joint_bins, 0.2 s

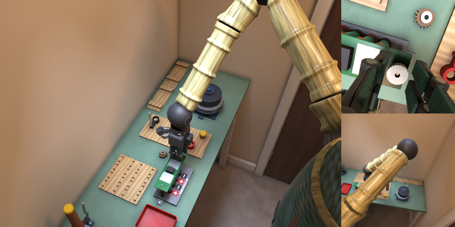R joints 127 32 27 125 -82 -41 -111, 584 -194 112, 0 1 -100, 3 -100 -1, 34. Torso joints 730. Base. Camera 280 463 1195, 30 -58 -76, -89 -45 0

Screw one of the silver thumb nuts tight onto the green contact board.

128 128 128 128 128 128 125 77 128 128 128 128
